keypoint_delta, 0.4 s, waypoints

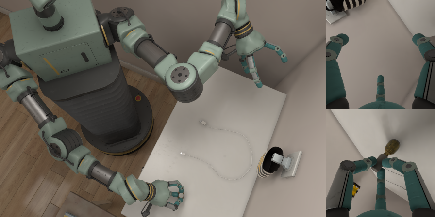R 44 1027 -4, 67 74 -7, -25 32 91, 15, tips 0 -18 146, 10 6 144, -15 10 146. L 330 781 400, 54 63 -57, -44 78 45, 134, tips 0 75 147, 65 -38 146, -65 -37 147. Camera 1111, -1 95 32, 100 1 0

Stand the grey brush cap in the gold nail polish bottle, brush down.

R500511500497504513505494486t500504498i500500500m504495498 L500500500502496498498503502t500500500i500500500m501500500
